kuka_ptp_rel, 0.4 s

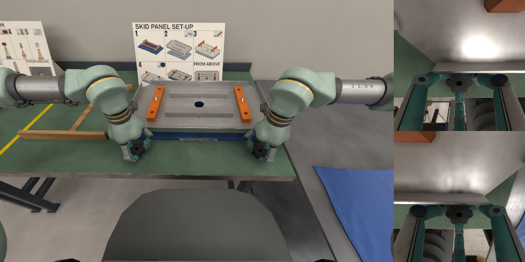R joints 103 49 -101 129 -116 101 -13, 387 -209 874, 0 0 -100, -50 -87 0, 33, tips 0 -25 145, 21 12 146, -22 12 145. L joints 104 47 -103 127 -114 99 -13, 393 201 875, 0 0 -100, 49 -87 0, 34, tips 0 25 146, 22 -13 146, -22 -12 146. Torso joints 261. Base. Head 0 48. Camera 104 0 1295, 67 0 -75, 0 -100 0

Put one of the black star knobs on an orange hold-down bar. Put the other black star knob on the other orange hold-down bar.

R: PTP_REL {A1 2.81, A2 0.02, A3 1.23, A4 -0.42, A5 2.53, A6 2.16, A7 -1.56}
R: GRIP(18.4)
L: PTP_REL {A1 2.63, A2 0.03, A3 1.16, A4 -0.40, A5 2.37, A6 2.06, A7 -1.52}
L: GRIP(18.6)
